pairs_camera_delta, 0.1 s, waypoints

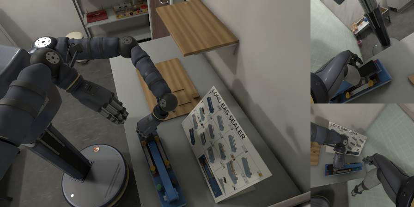R -152 23 614, 8 59 80, 95 20 -24, 96, tips 15 -12 123, 21 106 124, 4 106 125, -13 107 122, -28 104 102. L -36 133 883, 8 59 80, 94 -32 14, 30, tips 15 -16 125, 15 -78 125, 6 -43 74, -10 -40 66, -22 -39 60. Camera 931, -8 -59 -80

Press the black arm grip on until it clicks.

R: position x=+0 y=+0 z=+0 rotation rx=+0.0 ry=-0.1 rz=-0.2 | L: position x=-1 y=-7 z=-9 rotation rx=+0.1 ry=-0.2 rz=-0.6 grip=+1 thumb thumb_x=+0 thumb_y=+1 thumb_z=+0 index index_x=+0 index_y=+0 index_z=+0 middle middle_x=+0 middle_y=+0 middle_z=+0 ring ring_x=+0 ring_y=+0 ring_z=+0 little little_x=+0 little_y=+0 little_z=+0
